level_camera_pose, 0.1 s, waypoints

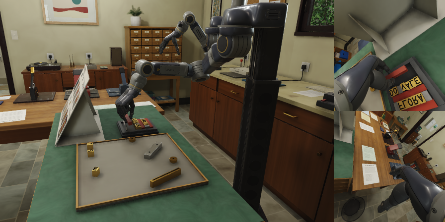R 20 135 1558, 0 100 0, -96 0 29, 96, tips 15 -12 123, 21 106 124, 4 106 125, -13 107 122, -28 104 102. L -171 379 1019, 15 99 5, 92 -16 36, 4, tips 15 -34 124, 16 -60 125, 7 -45 63, -10 -42 56, -22 -42 51. Base. Camera 446, 1 32 95, 100 -2 0
R505534640500600500404500529096t500500500i500500500m500500500r500500500l500500500 L457595505515599505592484536004t500500500i500500500m500500500r500500500l500500500 B500500500

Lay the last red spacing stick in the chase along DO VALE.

R505534639500600501404500529096 L457597510516598506593483532000t501488496i502512496m500501500r500501501l501501501 B500499500
